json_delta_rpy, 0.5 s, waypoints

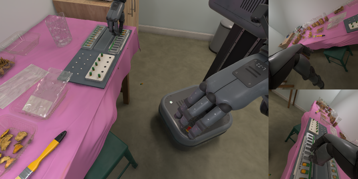R 458 -327 788, -3 2 -100, 78 63 -1, 12, tips 17 33 123, 25 62 124, 6 62 124, -13 40 67. L 449 273 935, 0 0 -100, -100 0 0, 96, tips 17 13 122, 29 -106 123, 6 -107 125, -18 -107 121. Camera 652 367 1206, -24 -58 -78, -93 37 1

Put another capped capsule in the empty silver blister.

{"right": {"position": {"x": 102.1, "y": 152.8, "z": 14.7}, "rotation": {"roll": -12.4, "pitch": -22.0, "yaw": 12.2}, "thumb": {"thumb_x": 0.1, "thumb_y": -0.3, "thumb_z": 0.0}, "index": {"index_x": 0.4, "index_y": 0.8, "index_z": 0.1}, "middle": {"middle_x": 0.0, "middle_y": 0.1, "middle_z": 0.0}, "ring": {"ring_x": -0.1, "ring_y": 0.1, "ring_z": -0.4}}, "left": {"position": {"x": 0.1, "y": 0.3, "z": -0.2}}}
